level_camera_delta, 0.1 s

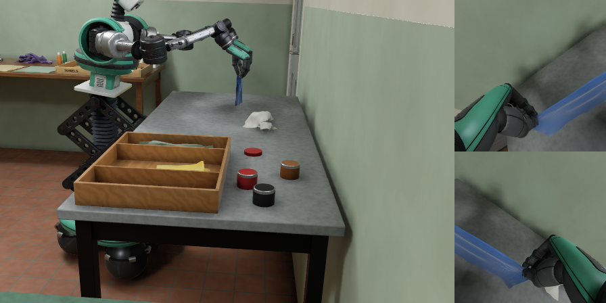R 69 315 2010, 2 100 5, 100 -1 -9, 0, tips 15 39 125, 21 51 126, 2 48 125, -13 47 122, -28 49 109. L 88 317 2246, 0 100 -6, -100 0 9, 0, tips 16 -38 125, 20 -51 126, 5 -49 125, -13 -47 122, -28 -49 109. Base. Camera 1325, 1 32 95, 100 -3 0

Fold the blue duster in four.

R497500500500500501500t504534483i497479490m502494496r500500500l500500500 L497499501500500501500t504467483i499520491m500508496r500500500l500500500 B500500500
